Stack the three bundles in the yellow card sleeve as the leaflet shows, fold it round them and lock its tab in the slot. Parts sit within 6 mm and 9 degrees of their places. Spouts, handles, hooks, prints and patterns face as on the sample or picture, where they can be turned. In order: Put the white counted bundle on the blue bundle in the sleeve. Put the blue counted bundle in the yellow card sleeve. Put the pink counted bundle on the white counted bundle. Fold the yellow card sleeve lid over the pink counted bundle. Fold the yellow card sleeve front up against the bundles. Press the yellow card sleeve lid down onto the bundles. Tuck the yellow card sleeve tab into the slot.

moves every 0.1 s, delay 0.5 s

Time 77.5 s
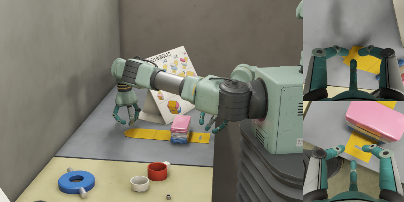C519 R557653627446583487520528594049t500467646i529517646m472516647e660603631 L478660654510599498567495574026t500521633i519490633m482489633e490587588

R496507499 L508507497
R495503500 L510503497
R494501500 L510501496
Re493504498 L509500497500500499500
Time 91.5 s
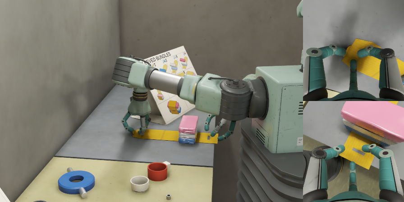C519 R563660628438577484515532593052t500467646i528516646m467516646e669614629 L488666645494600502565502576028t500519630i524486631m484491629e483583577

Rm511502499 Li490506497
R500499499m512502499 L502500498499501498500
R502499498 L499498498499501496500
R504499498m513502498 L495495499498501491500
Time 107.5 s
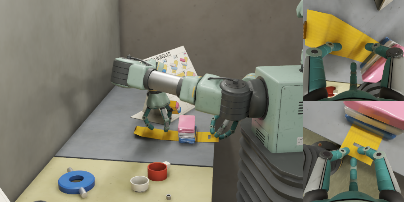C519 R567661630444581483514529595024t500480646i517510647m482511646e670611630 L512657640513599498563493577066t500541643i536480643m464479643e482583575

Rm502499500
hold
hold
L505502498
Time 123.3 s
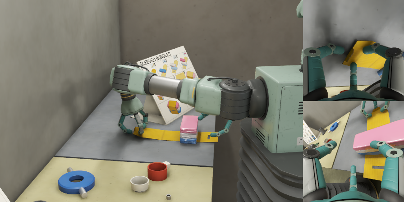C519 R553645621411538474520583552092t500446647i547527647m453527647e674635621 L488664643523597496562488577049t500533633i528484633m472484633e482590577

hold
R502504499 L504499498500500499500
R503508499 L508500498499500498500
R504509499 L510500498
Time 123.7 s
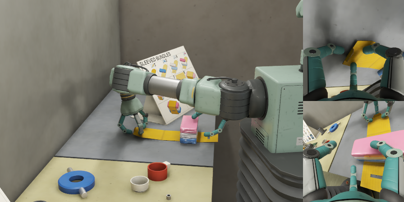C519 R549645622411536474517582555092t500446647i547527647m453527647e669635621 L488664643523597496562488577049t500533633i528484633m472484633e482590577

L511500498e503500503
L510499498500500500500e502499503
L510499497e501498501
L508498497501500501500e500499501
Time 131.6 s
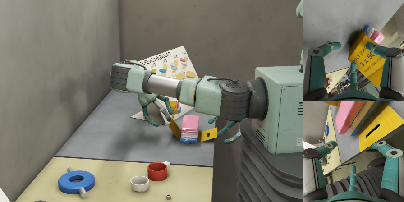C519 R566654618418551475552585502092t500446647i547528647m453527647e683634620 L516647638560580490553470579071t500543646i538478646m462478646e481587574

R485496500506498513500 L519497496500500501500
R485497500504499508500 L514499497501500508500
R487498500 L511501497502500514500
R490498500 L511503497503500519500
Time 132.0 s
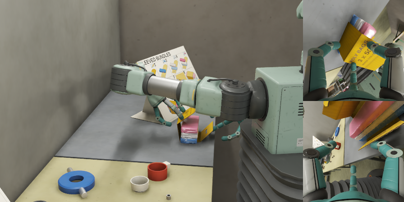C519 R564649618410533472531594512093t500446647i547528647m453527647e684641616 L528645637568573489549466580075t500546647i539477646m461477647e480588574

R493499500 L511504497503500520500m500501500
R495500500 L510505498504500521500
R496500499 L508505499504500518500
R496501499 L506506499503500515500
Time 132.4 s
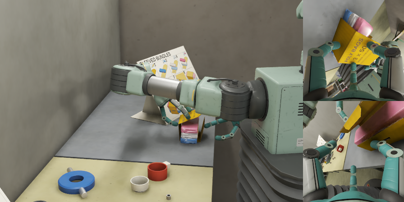C519 R560648619407522472517597519093t500446647i548527647m453527647e680648612 L533644636568573489549466580074t500545647i539477647m461477647e480589574

R498503499 L504504499502500511500
R499506499
R500510499i500501500 Lm502499501
R501513499i501502500
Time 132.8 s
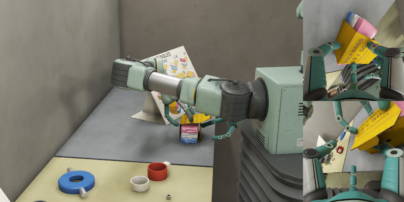C519 R556648619406521472516597519092t500446647i547526647m453527647e677648612 L536647635549587492556475579074t500545647i539477647m461478647e481584575

R501512499i501503501
Ri502504501 Lt500500499m503499501
hold
R500502499i503505500
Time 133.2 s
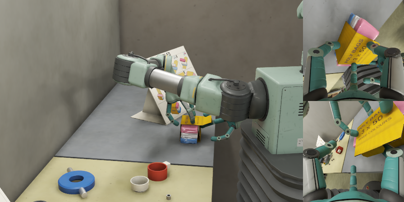C519 R556649619406521472516597520091t500446647i547525646m453527647e676649612 L537647635539592494559480578075t500545647i539477647m460478646e483581577

R500501499i504505500 L501504498
Ri502502500 Lt500500501m505498501
R503499498
R513500497 L504504498
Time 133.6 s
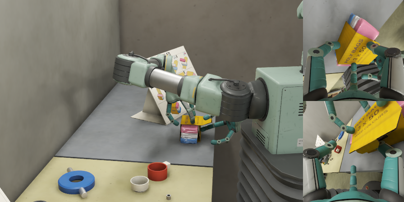C519 R556653619406521472515597520091t500445647i546525647m453527647e676651611 L537647635539592494559480578075t500545646i539477647m460478646e483581577

R526499496 L506504498m506498501
R535494495i500500499
R538486495500499500500i499499500 L505504498
R531475496501499501500 Lm507497500
R521466499503498501500
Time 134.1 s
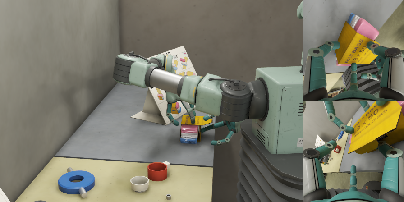C519 R556653619406521472516597520092t500445647i547527647m453527647e676651611 L537647635539592494559480578075t500545647i539477647m459478647e483581577

R508462501503499501500
R498462502 Lm507497500
R487471502
R480481502 Lm508496500
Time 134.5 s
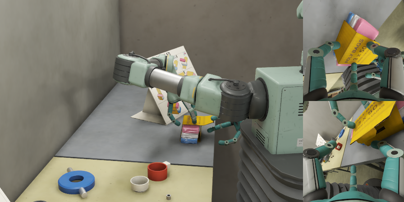C519 R564652618406521472516597520093t500446647i548528646m453527647e685651609 L538647635539592494559480578075t500545647i539477647m459478647e483581577

R478494502i501498500 Lt500501499
R481505501
R489511500 Lt500500499
R498513499i502498500 Lt500499500
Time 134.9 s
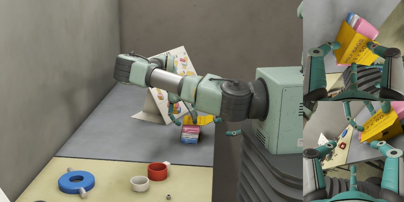C519 R569642618406521471515596522093t500446647i547528647m453527647e689645612 L539647635539592494559481579075t500545647i539477647m460478647e483581577

R502514499 Lm505498501
R504513499 Lt500500501
R502513499
R501512499 Lm506498501
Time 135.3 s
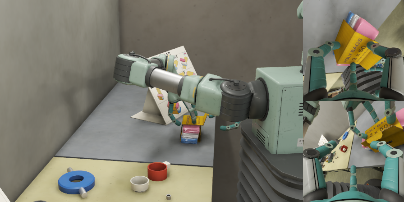C519 R564638619406521472515596522092t500446647i547528647m453527647e683643615 L539647635539592493559481579074t500545646i539477647m462477646e483581577

R498512499i500501500 Lm506498501
R497511500i499501500
hold
hold
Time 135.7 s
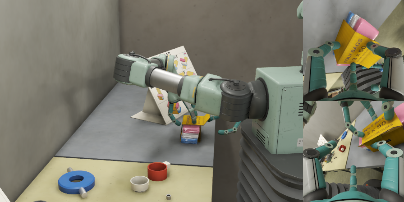C519 R562643619406521471515596522093t500446647i548527647m453527647e682646614 L539647635539592493559481579074t500545646i539477647m461477646e483581578

R500500499
hold
Lm507497500
hold
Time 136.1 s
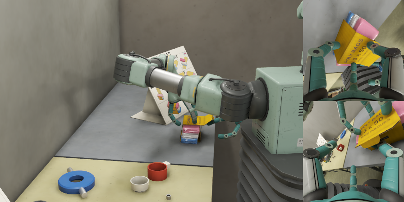C519 R562646619406521471515596522093t500446647i548526647m453527647e682648612 L539647635539592493559481579075t500545647i539477647m460478647e483581578

R498500500 Lm508497500
R492502501 L499504499501499501500
R488503502 L499505499501499498500
R487502501 L497506499500500494500
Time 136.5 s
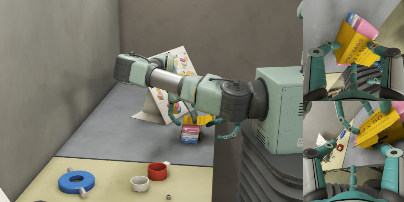C519 R562648619406521471515596522093t500446647i548527647m453527647e682648612 L539647635539592493559481579075t500545647i539477647m460478647e483581578

R489501501 L495508499500500489500
R492500501 L494509500499500485500
R495499501 L493509500499500483500m508497500
R496499500 L494509500499500483500t500499499
R497499499i501501500 L495508500500500486500
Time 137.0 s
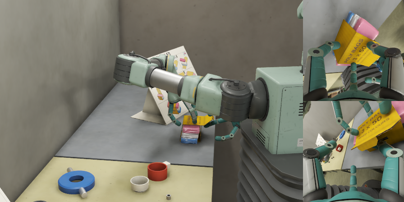C519 R559649620406521471515596522093t500446647i548527647m453527647e680648612 L539647635540591493558480579075t500545647i539477647m461478647e483581577

R497499499
hold
Lm509497500
Lt500501501
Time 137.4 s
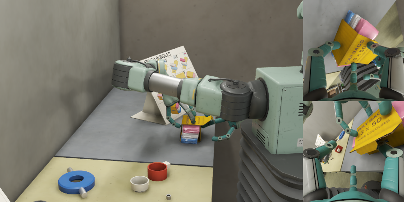C519 R557649620406521472515596522092t500446647i547527647m453527647e677648612 L537648635554584491554473580075t500545647i539477647m461478647e482586576

hold
Ri502501500
hold
R503499499 Lm509497500
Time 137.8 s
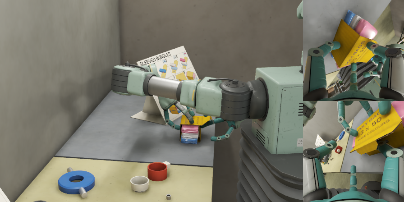C519 R556649620406521472515596522092t500446647i547527646m453527647e676648612 L537649635563577490551469580074t500544646i539477647m460477647e481589575

R515499497500499500500
R529498495i502501501
R540493494i500500501 L501504499501500501500m510497500
R543485493i499499500
R533474495
R520466496
R504462499
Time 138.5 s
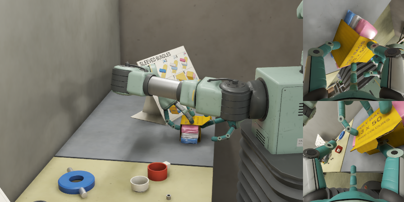C519 R556649620406521472515596522093t500446647i548528646m453527647e677648612 L537649635563577490551469580075t500545647i539477647m460477647e481589575

R491465500 Lm511497500
R480476502 Lt500499499
R474488503
R475502503 Lm511497499
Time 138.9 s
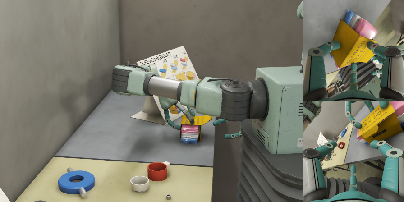C519 R569645618407521471515596522093t500446647i547527647m453527647e688647611 L537649635563577490551469580075t500545647i539477647m460477647e481589575

R482511502
R492515501 Lm512497499
R501515499 Lt500500501
R506515498
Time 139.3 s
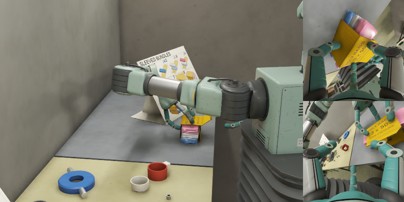C519 R567635618407521471515596522093t500446647i547527647m453527647e687642615 L537649635563577490551469580075t500545646i539477647m460477647e481589575

R507515498i500501500
R506515498 Lm512497499
R503515499
R501514499
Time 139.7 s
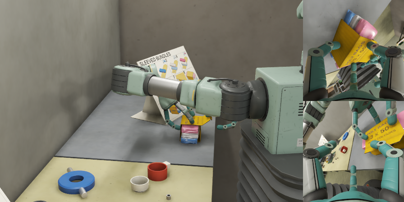C519 R561638619407521471515596522092t500446647i547527647m453527647e681642616 L537649635563577490551469580075t500545646i539477647m460477647e481589575

R499514500
R496513500i499503500
R495511500i499504500 Lm512497499
R496507500
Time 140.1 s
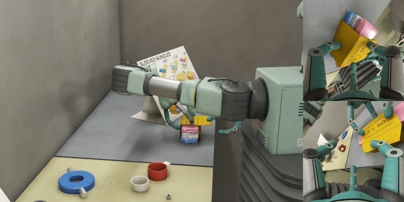C519 R563643619407521471515596523092t500446647i548526647m453527647e683645614 L537649635563577490551469580075t500545647i539477647m460477647e481589575

Ri500505500
hold
R500500499
Lm511498500
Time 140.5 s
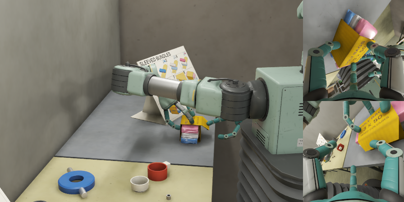C519 R562647619407521471514596523092t500446647i547525647m453527647e682647612 L537649635563577490551469580074t500545647i539477647m461477646e481589575

Ri502503500
hold
Ri502503500
hold
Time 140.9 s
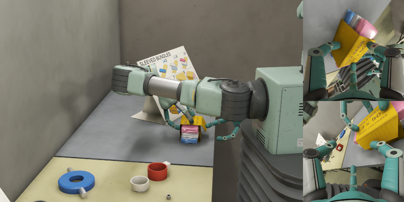C519 R561649619407521471515596523092t500445647i546527647m453527647e681648612 L537649635563577489551469580074t500545647i539477647m461477646e481589575

Ri503503500
R499500500
R497502500 L501505499i499501500m511499500
R496503501 L501505499502499500500
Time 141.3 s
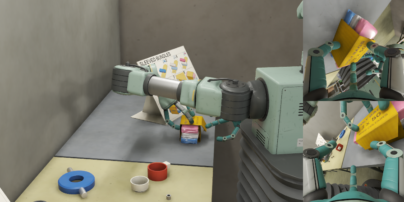C519 R561649619407521471515596523092t500445647i546528646m453527647e681648612 L537649635563577489551469580074t500545647i539477647m461477646e481589575

R495503501 Lm510499500
R495502501i503502500
R495502500 L501505499502500500500
R493501500 L501505499501500499500i499500500e501500502
R492501500 L501504499
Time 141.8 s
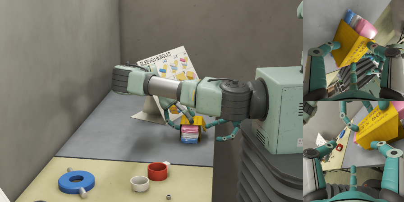C519 R561649619407521471515596523093t500445647i547528646m453527647e681648612 L537649635563577489551470580074t500545647i539477647m461477646e481589575

R491500500i503502500 L502504499501500499500
R493500500 L502504499502500499500
R495499500
R497499499i504501501 Lm509500500
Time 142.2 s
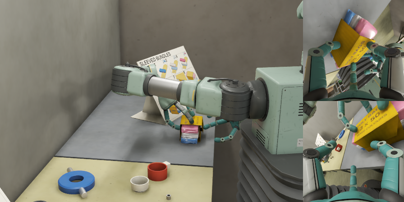C519 R559650620407521471515596522093t500445647i547528646m453527647e679649612 L537649635563577490551469580074t500545647i539478647m461477646e481590575

R501498498i505501501 L501503499i498501500
R507498497 L500503499502500501500
R513497496i506501501 Lm508500500
R519495496 Lm508500500
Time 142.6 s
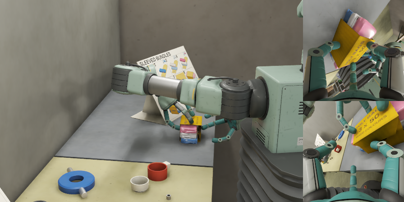C519 R557651620406521472515596522092t500445647i546528646m453527647e677649612 L537649635565575489550468580074t500545647i539477647m462477646e481589575

R525492496i499499500
R527491496i497499499
R521492496
Ri498500500
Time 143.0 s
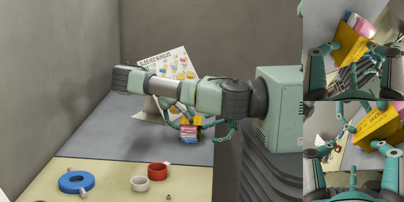C519 R557651620407521472515596522094t500445647i549528647m453527647e677648612 L536649635565575489550468580074t500545647i539477646m462477647e481589575

R505497498i499500500
hold
hold
hold
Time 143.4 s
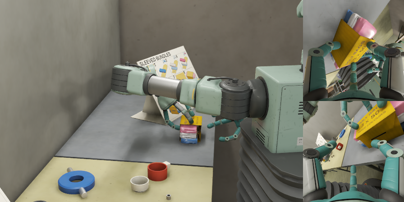C519 R563649619407521471515596522094t500446647i550528647m453527647e683648611 L536649635565576490550468580074t500545647i539478647m461478647e481589575

hold
R501499500
hold
hold
Lm508499499
Li500500501
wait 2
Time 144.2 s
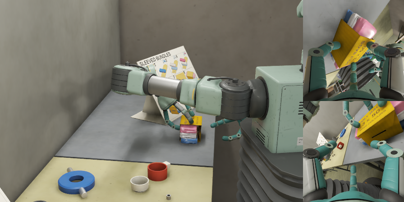C519 R566648619407521471515596522093t500445647i548527647m453527647e686648611 L536649635565576490550468580074t500545647i539478647m461478647e481589575

L502502499501499501500i499501500
L503502499
L504502499i499501499
hold
L504503499m507500500
R502498499 L503502499
R507496499 L499498499502500502500i498501500m506500501
R513494498 L495491500502500504500i497501500
R519491498 L488479501503500509500
